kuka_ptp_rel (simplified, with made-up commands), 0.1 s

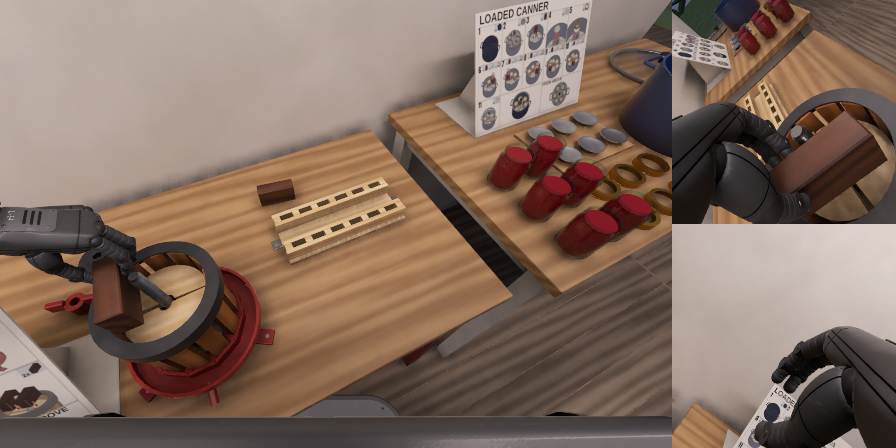R joints 150 107 -114 115 106 -54 -13, 443 -406 421, 56 26 -78, 71 33 62, 33, tips 12 16 104, 20 62 105, 5 62 105, -8 33 55, -18 33 50. L joints 93 108 -83 139 119 -67 -36, 292 291 247, -2 -1 -100, -44 90 0, 25, tips 13 -20 105, 20 -57 105, 5 -57 105, -8 -35 47, -18 -35 42. Torso joints 685. Base. Head 0 54. Camera 124 0 585, 58 0 -81, 0 -100 0

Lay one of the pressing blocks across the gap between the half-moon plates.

R: GRIP(33.8)
L: PTP_REL {A1 -0.30, A2 -0.29, A3 -0.29, A4 -0.12, A5 -0.22, A6 0.25, A7 0.08}
L: GRIP(10.0)
